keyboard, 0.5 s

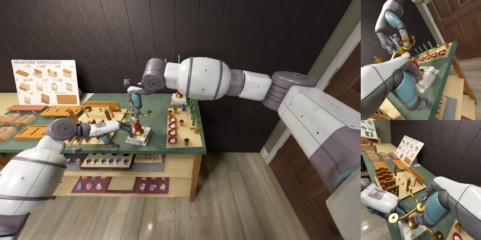R -224 384 531, -25 96 -14, -55 -2 83, 20, tips 21 30 153, 22 86 154, 9 55 91. L -295 520 471, 24 94 23, -69 33 -64, 61, tips 22 -17 153, 30 -99 155, 6 -99 155. Base. Head -24 40. Camera 564, 0 64 77, 100 0 0

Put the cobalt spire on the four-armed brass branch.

R> r14 w1 x1 middle -1 0 0 L> x1
